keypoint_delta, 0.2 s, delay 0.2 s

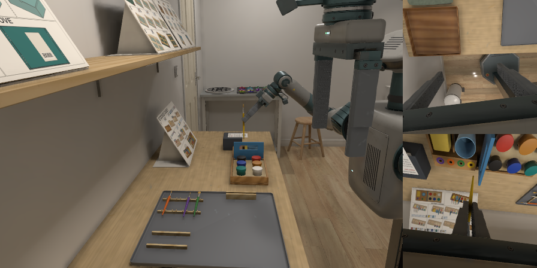R 202 389 1471, -68 73 7, -14 -3 -99, 8. L 207 150 463, 0 100 0, 2 0 100, 128. Base. Camera 627, -1 30 95, 100 4 0

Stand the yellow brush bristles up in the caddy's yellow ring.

R480558509496496494499497511 L499500500501501499501500499 B500500500
